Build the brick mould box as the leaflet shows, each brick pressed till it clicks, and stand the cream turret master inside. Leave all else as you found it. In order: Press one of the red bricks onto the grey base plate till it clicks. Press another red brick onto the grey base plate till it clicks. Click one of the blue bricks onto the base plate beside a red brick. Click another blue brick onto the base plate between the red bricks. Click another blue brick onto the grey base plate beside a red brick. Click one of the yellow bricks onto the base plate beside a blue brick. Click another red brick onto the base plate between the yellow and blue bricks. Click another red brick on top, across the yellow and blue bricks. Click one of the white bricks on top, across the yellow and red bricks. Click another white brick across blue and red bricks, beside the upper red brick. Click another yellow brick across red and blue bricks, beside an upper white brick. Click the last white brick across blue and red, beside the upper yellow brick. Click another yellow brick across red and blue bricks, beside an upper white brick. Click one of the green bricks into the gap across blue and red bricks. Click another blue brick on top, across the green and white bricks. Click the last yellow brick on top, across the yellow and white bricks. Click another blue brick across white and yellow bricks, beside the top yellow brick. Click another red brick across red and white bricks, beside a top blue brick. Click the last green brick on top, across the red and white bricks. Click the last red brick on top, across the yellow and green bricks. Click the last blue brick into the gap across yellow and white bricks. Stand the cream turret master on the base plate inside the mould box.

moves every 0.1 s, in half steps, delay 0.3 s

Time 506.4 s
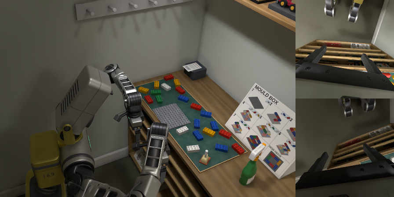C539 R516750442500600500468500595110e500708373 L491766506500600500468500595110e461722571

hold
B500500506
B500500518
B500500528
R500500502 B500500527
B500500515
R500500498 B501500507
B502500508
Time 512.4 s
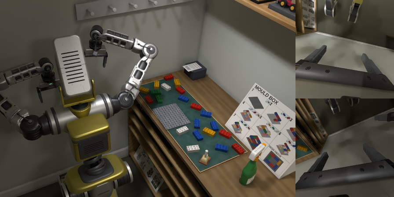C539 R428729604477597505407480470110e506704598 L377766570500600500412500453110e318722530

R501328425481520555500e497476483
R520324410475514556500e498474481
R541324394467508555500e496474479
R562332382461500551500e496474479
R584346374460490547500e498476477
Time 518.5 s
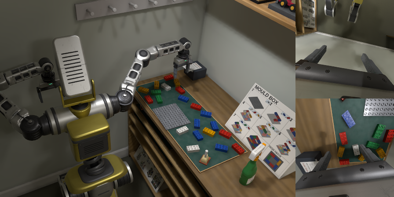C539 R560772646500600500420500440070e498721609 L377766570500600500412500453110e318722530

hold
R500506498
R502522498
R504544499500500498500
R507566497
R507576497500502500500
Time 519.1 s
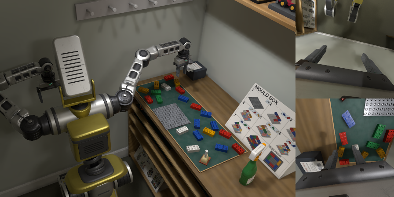C539 R560773646500600500420500440046e498722610 L377766570500600500412500453110e318722530

R507578497
R505570497
R502560498
R500550500
R500540500
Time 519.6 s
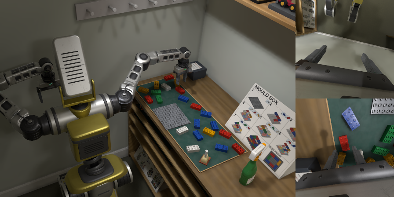C539 R561791645500600500420500440046e498731612 L377766570500600500412500453110e318722530

R500528500
R500516502
R500510502
R500504500
hold
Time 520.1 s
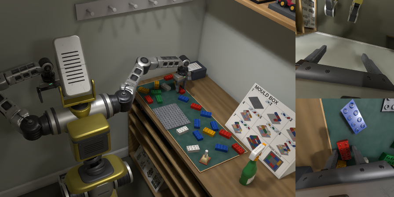C539 R562802645500600500420500440046e498735612 L377766570500600500412500453110e318722530

hold
hold
R500500500500500500460
R500500500500500500460
R500500500500500500468
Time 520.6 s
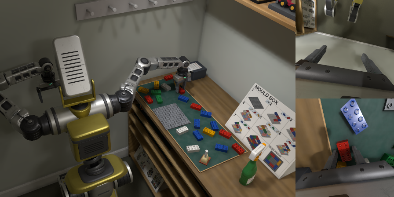C539 R562803645500600500420500440046e498736612 L377766570500600500412500453110e318722530

hold
R500496500
R500490500
R500478500
R498464498500498500500
R494456489500490500500
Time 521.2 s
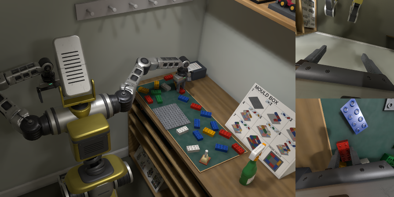C539 R562802645500600500420500440031e498735612 L377766570500600500412500453110e318722530

R489460473500476500500
R483472452500458500500
R473484431500440500500
R467494418498428500500
R465498409498420500500
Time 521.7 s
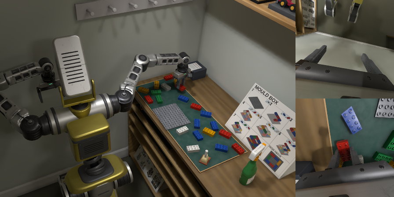C539 R560793641500600501428501431031e493728613 L377766570500600500412500453110e318722530

R463500407498418500500
R462500405498416500500e466448485
R463502409498420500500
R467506420498428502500
R476508438498444500500
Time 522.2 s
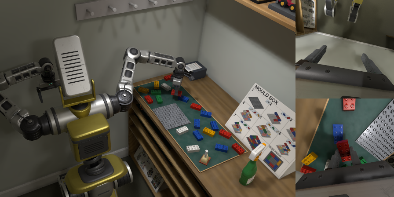C539 R551792619501600501488501401031e481716611 L377766570500600500412500453110e318722530

R484512458500462500500
R491510476500478500500
hold
R500502498
hold
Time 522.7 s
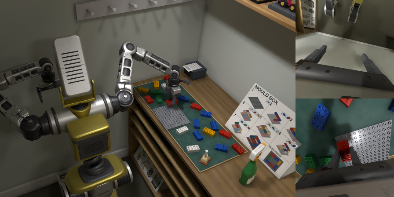C539 R544794602500600501539500408031e479708608 L377766570500600500412500453110e318722530

hold
R500510500
R498522500
R498526500
R500524500
R500518500
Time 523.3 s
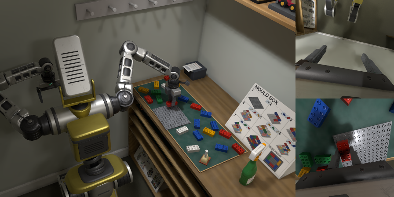C539 R544795601500600500540500409031e480709608 L377766570500600500412500453110e318722530

R500514500
R500516500
R498518498500500502500
R498524498
R498526498
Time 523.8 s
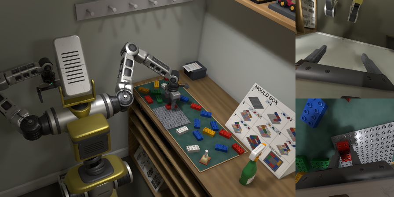C539 R544800601500600500540500409031e481711609 L377766570500600500412500453110e318722530

R498514500
R500504500
hold
R500502500
R500502500498500500500
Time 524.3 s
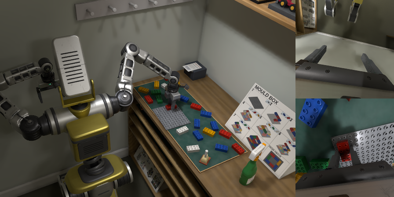C539 R544801601500600501541501409031e481711609 L377766569500600500412500453110e318722530

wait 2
R500502500500500500540
R500502500500500500540
R500502500498500500540
R500502500498500500540
R500502500500500500540
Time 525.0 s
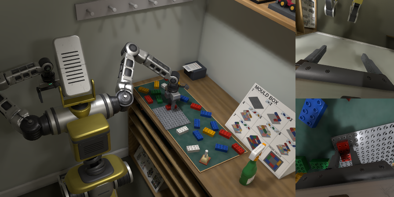C539 R544801601500600501541501409031e481711609 L377766570500600500412500453110e318722530

R500502500500500500527
R500500500
hold
R500498500
R500492500
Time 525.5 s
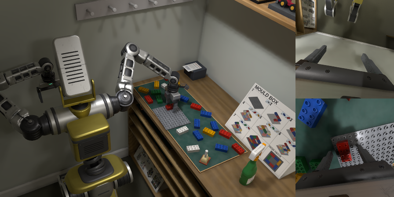C539 R544802601500600500541500409078e481711609 L377766570500600500412500453110e318722530

R500482500
R500466502
R500454508500504502500
R500454531496516507500
R501464557495530513500
R501478588496546520500
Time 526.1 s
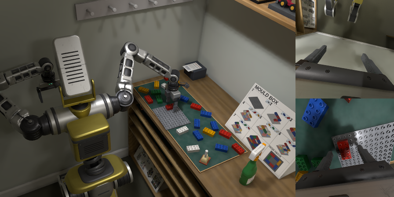C539 R544796601500600500540500408078e479709608 L377766570500600500412500453110e318722530

R502490615497560524500
R501500631498568528500
R499502636502572531500
R501502639506574530500
R501500639511574529500
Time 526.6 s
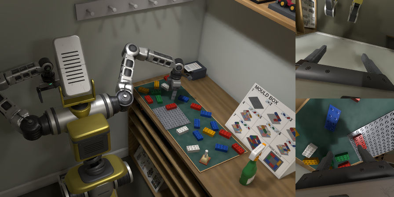C539 R544789623484599500503500400078e487716610 L377766570500600500412500453110e318722530

R501500641517574528500
R501502639520572524500
R501510627520568520500
R502518611521560516500
R502520580516544511500
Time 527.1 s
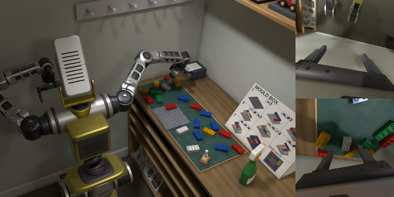C539 R544790660466591525441499420078e504726609 L377766570500600500412500453110e318722530

R502516551511526506500
R503510525508514502500
hold
hold
hold
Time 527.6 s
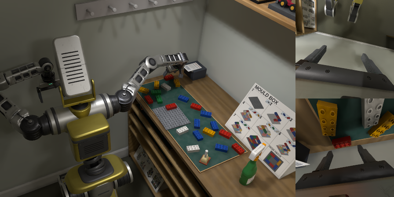C539 R544793681470582548414499449078e507733609 L377766570500600500412500453110e318722530

R500514502500498500500
R500528502
R502534500
R502530500
R500522500
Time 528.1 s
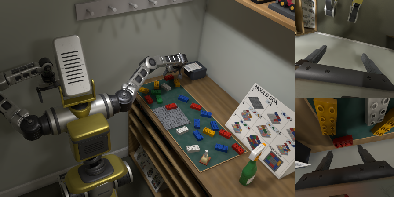C539 R544796682471582550414500449078e507735609 L377766570500600500412500453110e318722530

R500514498
hold
R500502500
hold
hold
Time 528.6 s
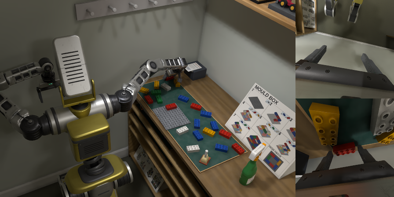C539 R544802682471582550414500449078e508738609 L377766570500600500412500453110e318722530

R500500500500500500460
R500500500500500500460
R500500500500500500460
R500500500500500500490
R500498500500500500490
R500492500500500500490
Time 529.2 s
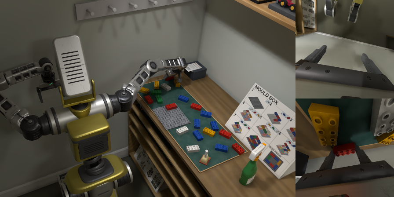C539 R544802682471582550414500449063e508738609 L377766570500600500412500453110e318722530

R500484500
R500468498
R499454496500498500500
R498448481500492500500
R494452460500484500500
R489466431500470500500
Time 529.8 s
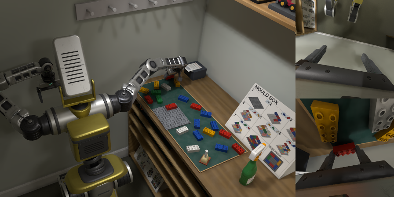C539 R544797682471582550414500449063e507734609 L377766570500600500412500453110e318722530

R486478405498458500500
R484490385498450500500
R483498372500446502500
R481502368500444502500e498468489
R481502368498444500500
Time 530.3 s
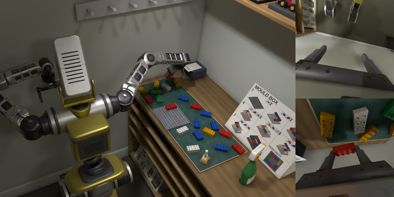C539 R542787665460582541429501429063e504721607 L377766570500600500412500453110e318722530

R479500367498444500500
R481502368498444500500
R483502368498444500500
R481502368498442500500
R481502368498442502500
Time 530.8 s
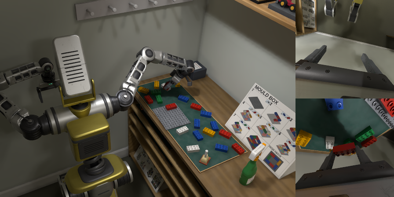C539 R537787630445582517472501404063e502714606 L377766570500600500412500453110e318722530

R483508370498444502500
R485518383498450500500e490492498
R487526400498456500500
R492524427498468500500
R497518455498480500500
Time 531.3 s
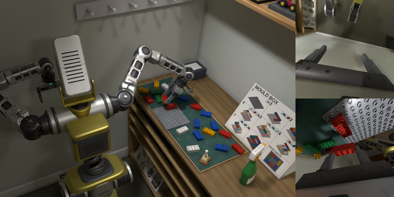C539 R532788596444582488521500402063e498712606 L377766570500600500412500453110e318722530

R498510479
hold
hold
hold
R500510500500498500500
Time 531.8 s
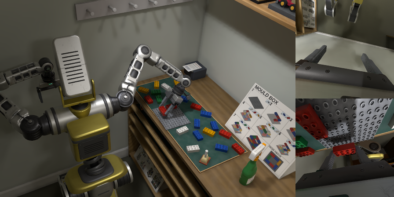C539 R530793582447582477540500409063e498712606 L377766570500600500412500453110e318722530

R500520500
R500526500
R500524500
R500520500
R500516500502500498500
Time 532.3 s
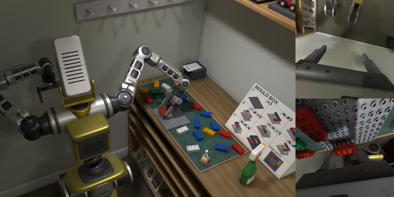C539 R530796582447582476541500409063e499713606 L377766570500600500412500453110e318722530

R500514500
R500516498500502498500
R498522498501502496500
R498524498
R498518498500500498500
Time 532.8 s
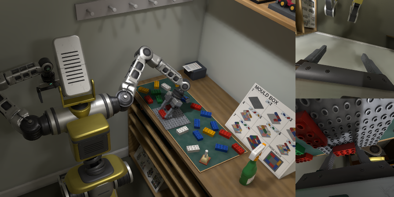C539 R530799582447582477541500409063e500715606 L377766569500600500412500453110e318722530

R500508500500500500500
R500506500
R500506500500500500500
hold
hold
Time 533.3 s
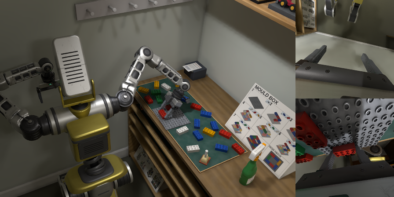C539 R530799582448582477541500409063e500715606 L377766569500600500412500453110e318722530

R502500500
R504496501
R504498503
R500502502
hold
R498502498
R501500496
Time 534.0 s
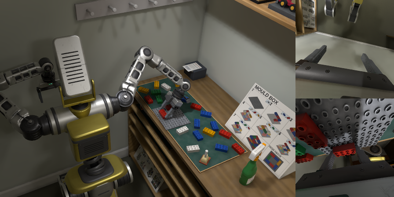C539 R531799582448582477541500409063e500715606 L377766570500600500412500453110e318722530

hold
R502500498
R504502501
hold
R502502502
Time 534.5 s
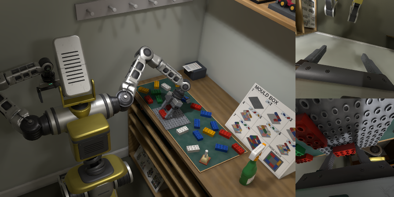C539 R531799582448582477541500409063e501715606 L377766570500600500412500453110e318722530

R500502502
hold
R498508500500500498500
R498514500
R498520500501500496500
R498522500
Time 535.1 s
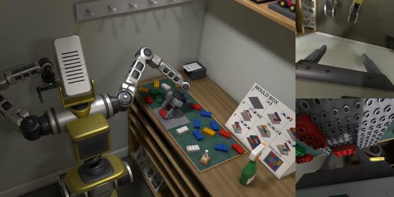C539 R531799582448582477541500409063e501715606 L377766569500600500412500453110e318722530

R498516500500500498500
R498508500500500502500
R498506500
hold
hold
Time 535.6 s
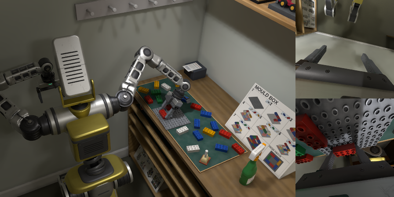C539 R531799582448582477541500409063e501715606 L377766569500600500412500453110e318722530

R494502499
R492500498
R492502498
R496504499
hold
R500502498
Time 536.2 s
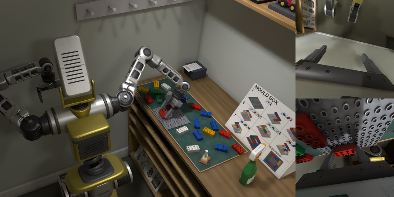C539 R530799582448582477541500409063e500715606 L377766570500600500412500453110e318722530

R502502498
R502502500
R502502502
R499502504
hold
R498502502
R496502499
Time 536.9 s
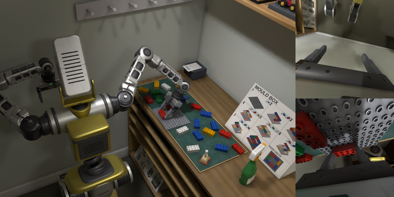C539 R530800582447582477541500409063e500715606 L377766570500600500412500453110e318722530

R496502497
R499502496
R503502496
R504502499
R504502503
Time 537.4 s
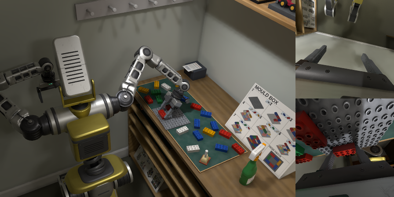C539 R530800582448582477541500409063e500714606 L377766570500600500412500453110e318722530

R503502505
R501502504
R500502502
R498504500
R498510500500500498500
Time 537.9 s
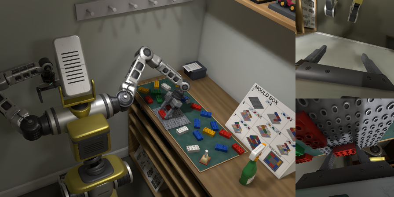C539 R530800582447582477541500409063e500715606 L377766570500600500412500453110e318722530

R498516500
R496520499500500498500
R496522499
R498512500
R498504500500500502500
